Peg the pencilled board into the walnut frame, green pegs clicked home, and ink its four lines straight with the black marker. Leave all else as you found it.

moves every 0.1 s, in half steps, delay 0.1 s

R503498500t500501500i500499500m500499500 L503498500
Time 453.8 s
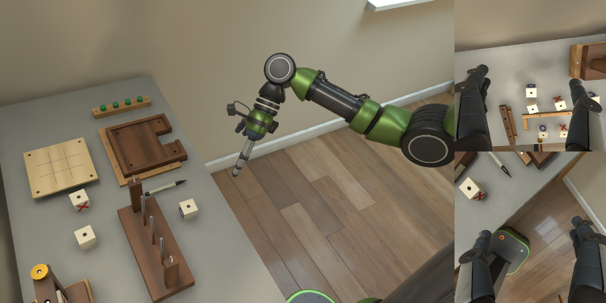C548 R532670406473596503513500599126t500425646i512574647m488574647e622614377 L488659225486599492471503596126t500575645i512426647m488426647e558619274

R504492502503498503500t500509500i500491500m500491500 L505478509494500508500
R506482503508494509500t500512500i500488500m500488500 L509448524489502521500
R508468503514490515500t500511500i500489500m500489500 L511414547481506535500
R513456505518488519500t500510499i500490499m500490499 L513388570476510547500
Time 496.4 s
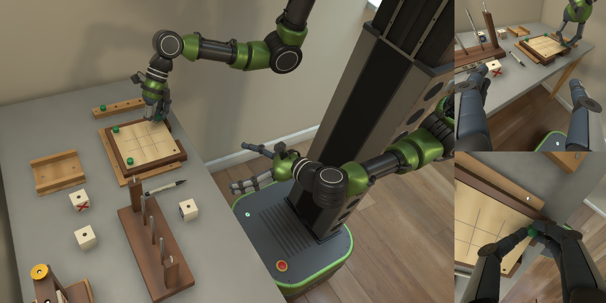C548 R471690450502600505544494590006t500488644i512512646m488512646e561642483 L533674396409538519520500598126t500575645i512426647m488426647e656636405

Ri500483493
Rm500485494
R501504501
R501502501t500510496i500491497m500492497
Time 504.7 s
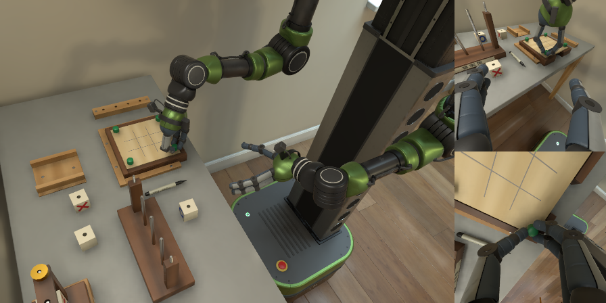C548 R487689421501600503545497589006t500489644i512514646m488510645e565642482 L533674396409538519520500598126t500575645i512426647m488426647e656636405

R501476501t500497500i500503500m500504500
R501456501t500497500i500503500m500504500
R501456501m500503500
R501472501t500498500m500503500
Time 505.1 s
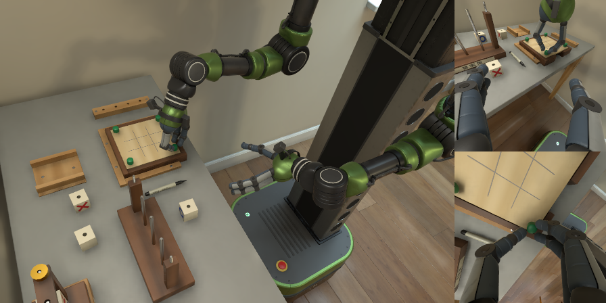C548 R487686421501600503545497589013t500485644i512517646m488514645e565642482 L533674396409538519520500598126t500575645i512426647m488426647e656636405

Rt500497501i500501500m500504501
Rt500496501
R501498501t500497501
Rt500498501m500502501
R497498511t500503501i500495500m500497501
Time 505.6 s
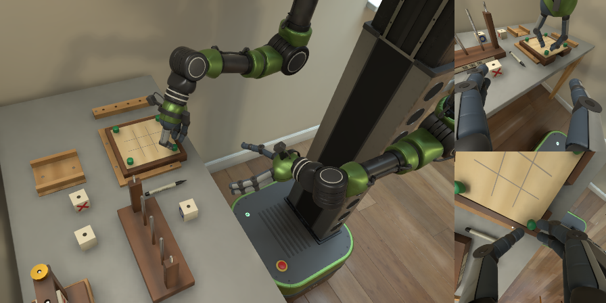C548 R487683421501600503545497589020t500481645i512518646m488518646e565642482 L533674396409538519520500598126t500575645i512426647m488426647e656636405

R488498528
R477498552t500505500m500495500
R465498574497500500500t500505500i500495500m500494500
R458496589t500505500i500495500m500494500
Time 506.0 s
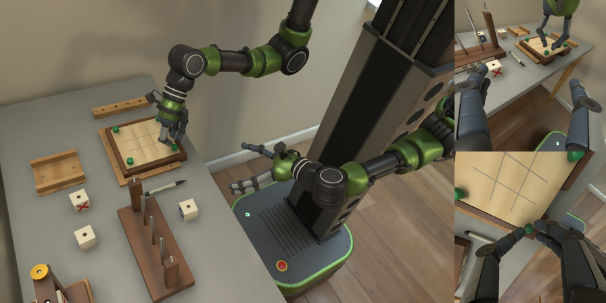C548 R485683424501600503545497589013t500484646i512514646m488515647e565642482 L533674396409538519520500598126t500575645i512426647m488426647e656636405

R453496599496500501500t500505500i500495500m500494500
R453496599t500505500i500495500m500494500
R453496596497500503500t500505500i500495500m500494500
R462502582t500505500i500495500
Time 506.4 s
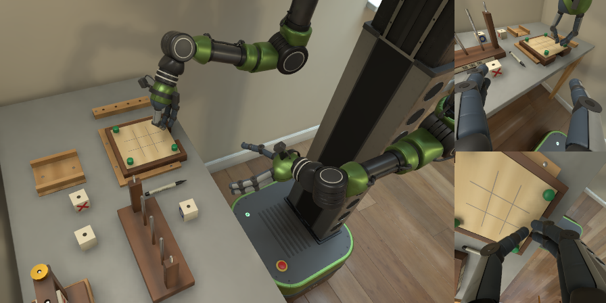C548 R477683439501600501545499589001t500490646i512509647m488508647e565642483 L533674396409538519520500598126t500575645i512426647m488426647e656636405

R473512561t500504499i500497499m500497499
R483524538t500507497i500495498m500494497
R492534518t500507497i500494498m500494497
R498538507t500505498i500496499m500495498
